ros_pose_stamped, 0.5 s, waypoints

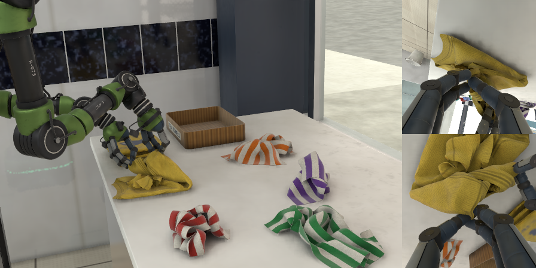R 443 21 108, 21 22 -95, -61 79 5, 0, tips 0 -5 145, 12 4 148, -12 -2 145. L 350 68 67, 19 -68 -70, 91 40 -14, 0, tips 0 7 146, 12 -5 146, -12 -4 147. Base. Camera 135 -1486 644, 27 91 -30, 95 -30 -5
right_pose: {position: {x: 0.4426, y: 0.0209, z: 0.1079}, orientation: {x: -0.314, y: 0.937, z: 0.073, w: 0.138}}
right_gripper: {position: 0.0000}
right_thumb: {thumb_x: 0.0000, thumb_y: -0.0053, thumb_z: 0.1453}
right_index: {index_x: 0.0115, index_y: 0.0038, index_z: 0.1481}
right_middle: {middle_x: -0.0115, middle_y: -0.0016, middle_z: 0.1451}
left_pose: {position: {x: 0.3498, y: 0.0683, z: 0.0671}, orientation: {x: 0.481, y: 0.788, z: -0.261, w: 0.281}}
left_gripper: {position: 0.0000}
left_thumb: {thumb_x: 0.0000, thumb_y: 0.0070, thumb_z: 0.1460}
left_index: {index_x: 0.0115, index_y: -0.0051, index_z: 0.1462}
left_middle: {middle_x: -0.0115, middle_y: -0.0041, middle_z: 0.1471}
base: {forward: 0.0000, left: 0.0000, turn_left: 0.000}

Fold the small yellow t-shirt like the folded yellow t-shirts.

right_pose: {position: {x: 0.4049, y: -0.0109, z: 0.1198}, orientation: {x: -0.344, y: 0.918, z: 0.079, w: 0.182}}
right_thumb: {thumb_x: 0.0000, thumb_y: 0.0190, thumb_z: 0.1307}
right_index: {index_x: 0.0115, index_y: -0.0193, index_z: 0.1355}
right_middle: {middle_x: -0.0115, middle_y: -0.0174, middle_z: 0.1358}
left_pose: {position: {x: 0.3491, y: 0.0695, z: 0.0695}, orientation: {x: 0.484, y: 0.789, z: -0.253, w: 0.282}}
left_thumb: {thumb_x: 0.0000, thumb_y: -0.0200, thumb_z: 0.1299}
left_index: {index_x: 0.0115, index_y: 0.0129, index_z: 0.1371}
left_middle: {middle_x: -0.0115, middle_y: 0.0164, middle_z: 0.1357}
